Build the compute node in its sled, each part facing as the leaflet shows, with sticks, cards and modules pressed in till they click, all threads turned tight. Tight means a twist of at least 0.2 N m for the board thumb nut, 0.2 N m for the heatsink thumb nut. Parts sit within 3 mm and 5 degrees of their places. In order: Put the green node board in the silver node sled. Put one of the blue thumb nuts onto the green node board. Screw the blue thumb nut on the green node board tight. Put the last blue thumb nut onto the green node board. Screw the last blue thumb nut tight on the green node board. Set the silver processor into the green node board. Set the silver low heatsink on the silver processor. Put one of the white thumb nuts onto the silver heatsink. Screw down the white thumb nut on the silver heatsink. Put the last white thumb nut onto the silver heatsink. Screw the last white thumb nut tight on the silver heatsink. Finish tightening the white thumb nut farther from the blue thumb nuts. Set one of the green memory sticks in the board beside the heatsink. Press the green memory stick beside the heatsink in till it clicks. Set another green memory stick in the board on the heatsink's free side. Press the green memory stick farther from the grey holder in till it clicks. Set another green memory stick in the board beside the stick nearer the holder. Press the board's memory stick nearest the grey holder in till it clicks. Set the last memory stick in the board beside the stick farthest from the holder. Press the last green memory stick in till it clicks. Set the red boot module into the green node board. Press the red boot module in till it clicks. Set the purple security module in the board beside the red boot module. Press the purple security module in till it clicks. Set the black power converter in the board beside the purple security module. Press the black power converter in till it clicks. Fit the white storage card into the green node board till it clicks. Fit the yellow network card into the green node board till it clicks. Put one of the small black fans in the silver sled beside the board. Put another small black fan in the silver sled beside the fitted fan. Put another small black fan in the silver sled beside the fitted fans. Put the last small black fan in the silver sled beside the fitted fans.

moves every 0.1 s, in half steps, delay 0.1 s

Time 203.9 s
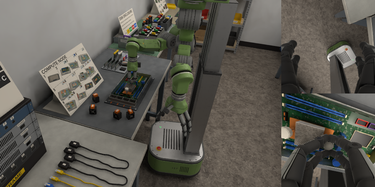C535 R493694572500600500512500599000t519497646i518505646m482506646r482497646e553640620 L543667440500600500427500568126t518574647i518426647m482426647r482574647e559629512

R501498503500616500500
R502498501500616500500
R502496501500616500500
R502498501500616500500
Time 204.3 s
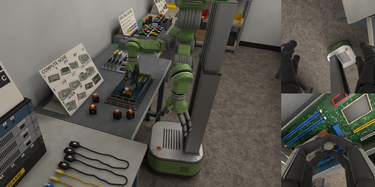C535 R493694572500600500590500544000t519497646i518505646m482506646r482497646e553644620 L543667440500600500427500568126t518574647i518426647m482426647r482574647e559629512

R502498501500616500500
R504498502500616500500
R502498501500616500500
R502498501500616500500
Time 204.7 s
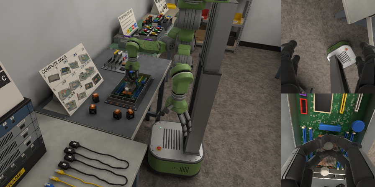C535 R493694572500600500591500459000t519497646i518505646m482506646r482497646e552647619 L543667440500600500427500568126t518574647i518426647m482426647r482574647e559629512

R502498501500616500500
R503498499500616500500
R502496501500618500500
R502496501500616500500
